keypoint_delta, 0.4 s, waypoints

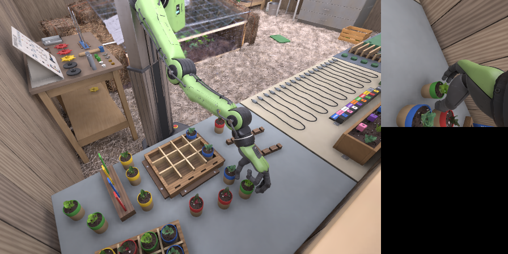R 186 589 339, -25 91 -33, 80 0 -60, 59, tips 15 9 124, 24 82 125, 7 84 125, -10 40 66. Base. Camera 1485, -1 69 72, 100 2 0

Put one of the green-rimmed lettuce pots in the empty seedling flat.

R500515501505501494498501503t500503501i500499500m500498500r500500501 B500500500
